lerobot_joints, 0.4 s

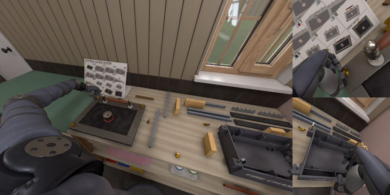R joints 6 73 3 132 55 -83 48, 440 -362 182, 0 0 -100, 99 -16 0, 18, tips 17 24 106, 17 70 107, 7 44 74, -10 40 66, -21 39 60. L joints 44 80 -62 53 119 -39 -40, 481 703 39, 1 0 -100, -100 -8 -1, 0, tips 19 -36 105, 19 -55 105, 6 -43 66, -9 -40 59, -21 -40 53. Torso joints 659. Base. Head 28 42. Camera 123 38 597, 66 35 -67, 47 -88 0
{"right_j1.pos": 5.7, "right_j2.pos": 72.8, "right_j3.pos": 2.7, "right_j4.pos": 132.0, "right_j5.pos": 55.0, "right_j6.pos": -83.1, "right_j7.pos": 47.7, "right_grip.pos": 19, "right_thumb_x.pos": 16.5, "right_thumb_y.pos": 23.7, "right_thumb_z.pos": 106.4, "right_index_x.pos": 17.3, "right_index_y.pos": 69.6, "right_index_z.pos": 107.3, "right_middle_x.pos": 6.6, "right_middle_y.pos": 43.6, "right_middle_z.pos": 74.3, "right_ring_x.pos": -9.8, "right_ring_y.pos": 40.3, "right_ring_z.pos": 66.1, "right_little_x.pos": -21.0, "right_little_y.pos": 38.9, "right_little_z.pos": 59.9, "left_j1.pos": 43.7, "left_j2.pos": 79.7, "left_j3.pos": -62.2, "left_j4.pos": 52.7, "left_j5.pos": 119.3, "left_j6.pos": -39.0, "left_j7.pos": -40.0, "left_grip.pos": 0, "left_thumb_x.pos": 18.7, "left_thumb_y.pos": -36.1, "left_thumb_z.pos": 105.2, "left_index_x.pos": 19.1, "left_index_y.pos": -55.1, "left_index_z.pos": 105.2, "left_middle_x.pos": 6.2, "left_middle_y.pos": -43.4, "left_middle_z.pos": 66.1, "left_ring_x.pos": -9.4, "left_ring_y.pos": -39.7, "left_ring_z.pos": 58.7, "left_little_x.pos": -21.2, "left_little_y.pos": -39.9, "left_little_z.pos": 53.4, "t1.pos": 659.0, "forward.pos": 0.0, "left.pos": 0.0, "turn_left.pos": 0.0, "pan.pos": 27.9, "tilt.pos": 42.1}

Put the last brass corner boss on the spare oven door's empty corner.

{"right_j1.pos": 6.3, "right_j2.pos": 72.7, "right_j3.pos": 2.1, "right_j4.pos": 132.0, "right_j5.pos": 54.9, "right_j6.pos": -83.2, "right_j7.pos": 47.8, "right_grip.pos": 18, "right_thumb_x.pos": 16.2, "right_thumb_y.pos": 23.9, "right_thumb_z.pos": 106.5, "right_index_x.pos": 17.1, "right_index_y.pos": 69.3, "right_index_z.pos": 106.9, "right_middle_x.pos": 6.6, "right_middle_y.pos": 43.3, "right_middle_z.pos": 73.9, "right_ring_x.pos": -9.7, "right_ring_y.pos": 40.3, "right_ring_z.pos": 65.8, "right_little_x.pos": -21.1, "right_little_y.pos": 39.3, "right_little_z.pos": 59.6, "left_j1.pos": 48.1, "left_j2.pos": 87.5, "left_j3.pos": -60.2, "left_j4.pos": 66.4, "left_j5.pos": 112.0, "left_j6.pos": -45.2, "left_j7.pos": -31.6, "left_grip.pos": 21, "left_thumb_x.pos": 17.3, "left_thumb_y.pos": -20.7, "left_thumb_z.pos": 106.9, "left_index_x.pos": 17.0, "left_index_y.pos": -72.3, "left_index_z.pos": 106.8, "left_middle_x.pos": 6.3, "left_middle_y.pos": -42.4, "left_middle_z.pos": 70.9, "left_ring_x.pos": -9.4, "left_ring_y.pos": -40.1, "left_ring_z.pos": 63.9, "left_little_x.pos": -21.4, "left_little_y.pos": -38.9, "left_little_z.pos": 58.0, "t1.pos": 659.2, "forward.pos": 0.0, "left.pos": 0.0, "turn_left.pos": 0.0, "pan.pos": 27.8, "tilt.pos": 42.1}
